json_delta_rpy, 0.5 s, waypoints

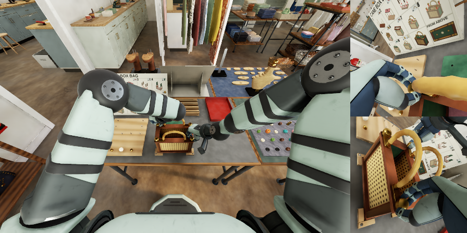R 425 -92 147, 0 0 -100, 76 64 0, 13, tips 13 27 104, 20 54 105, 5 53 104, -8 34 53. L 515 91 147, 0 0 -100, -64 -77 0, 14, tips 13 -28 103, 20 -54 105, 6 -55 105, -8 -34 53. Base. Head 0 50. Camera 132 -4 680, 64 0 -77, 0 -100 0

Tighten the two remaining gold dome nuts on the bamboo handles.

{"right": {"position": {"x": -0.8, "y": 3.2, "z": 0.2}, "rotation": {"roll": -0.2, "pitch": -0.1, "yaw": -44.3}, "grip": 0.00, "thumb": {"thumb_x": 2.1, "thumb_y": 15.0, "thumb_z": -5.1}, "index": {"index_x": -1.7, "index_y": -8.9, "index_z": -2.1}, "middle": {"middle_x": -0.3, "middle_y": -5.7, "middle_z": -2.4}, "ring": {"ring_x": 0.0, "ring_y": 0.1, "ring_z": -3.1}}, "left": {"position": {"x": -0.9, "y": 1.8, "z": 0.3}, "rotation": {"roll": -0.3, "pitch": 0.0, "yaw": -44.3}, "grip": 0.00, "thumb": {"thumb_x": 2.1, "thumb_y": -14.9, "thumb_z": -5.3}, "index": {"index_x": -1.2, "index_y": 8.9, "index_z": -2.9}, "middle": {"middle_x": -1.2, "middle_y": 10.0, "middle_z": -4.1}, "ring": {"ring_x": 0.0, "ring_y": -0.1, "ring_z": -3.1}}, "base": {"forward": 0.1, "left": 0.0, "turn_left": 0.0}, "head": {"pan": 0.1, "tilt": 0.0}}
